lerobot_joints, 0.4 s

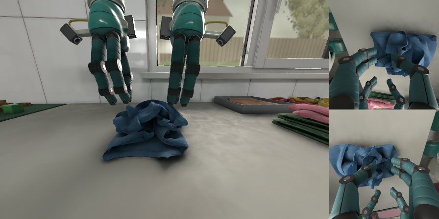R joints 127 55 -79 116 111 -79 -92, 396 -24 882, -12 13 -98, -99 0 13, 29, tips 0 -24 146, 12 23 147, -12 23 147. L joints 123 65 -75 121 111 -82 -96, 398 81 884, -12 -12 -99, 99 1 -12, 29, tips 0 24 146, 12 -23 146, -12 -23 147. Torso joints 342. Base. Head 0 15. Camera 183 0 912, 97 0 -26, 0 -100 0
{"right_j1.pos": 127.2, "right_j2.pos": 55.0, "right_j3.pos": -79.1, "right_j4.pos": 115.6, "right_j5.pos": 111.0, "right_j6.pos": -79.3, "right_j7.pos": -92.2, "right_grip.pos": 23, "right_thumb_x.pos": 0.0, "right_thumb_y.pos": -23.8, "right_thumb_z.pos": 145.7, "right_index_x.pos": 11.5, "right_index_y.pos": 22.9, "right_index_z.pos": 146.6, "right_middle_x.pos": -11.5, "right_middle_y.pos": 22.6, "right_middle_z.pos": 146.9, "left_j1.pos": 123.1, "left_j2.pos": 64.9, "left_j3.pos": -75.5, "left_j4.pos": 120.8, "left_j5.pos": 110.9, "left_j6.pos": -82.4, "left_j7.pos": -96.3, "left_grip.pos": 23, "left_thumb_x.pos": 0.0, "left_thumb_y.pos": 23.6, "left_thumb_z.pos": 145.8, "left_index_x.pos": 11.5, "left_index_y.pos": -23.0, "left_index_z.pos": 146.4, "left_middle_x.pos": -11.5, "left_middle_y.pos": -22.6, "left_middle_z.pos": 146.7, "t1.pos": 342.2, "forward.pos": 0.0, "left.pos": 0.0, "turn_left.pos": 0.0, "pan.pos": 0.0, "tilt.pos": 15.0}

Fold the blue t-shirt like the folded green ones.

{"right_j1.pos": 127.4, "right_j2.pos": 51.2, "right_j3.pos": -78.8, "right_j4.pos": 97.7, "right_j5.pos": 119.9, "right_j6.pos": -87.6, "right_j7.pos": -105.1, "right_grip.pos": 23, "right_thumb_x.pos": 0.0, "right_thumb_y.pos": -24.0, "right_thumb_z.pos": 145.7, "right_index_x.pos": 11.5, "right_index_y.pos": 22.5, "right_index_z.pos": 146.7, "right_middle_x.pos": -11.5, "right_middle_y.pos": 22.5, "right_middle_z.pos": 146.9, "left_j1.pos": 123.0, "left_j2.pos": 60.2, "left_j3.pos": -74.5, "left_j4.pos": 102.9, "left_j5.pos": 118.6, "left_j6.pos": -91.0, "left_j7.pos": -107.9, "left_grip.pos": 24, "left_thumb_x.pos": 0.0, "left_thumb_y.pos": 23.6, "left_thumb_z.pos": 145.8, "left_index_x.pos": 11.5, "left_index_y.pos": -23.4, "left_index_z.pos": 146.3, "left_middle_x.pos": -11.5, "left_middle_y.pos": -21.9, "left_middle_z.pos": 146.5, "t1.pos": 341.3, "forward.pos": 0.0, "left.pos": -0.1, "turn_left.pos": 0.0, "pan.pos": 0.1, "tilt.pos": 15.0}
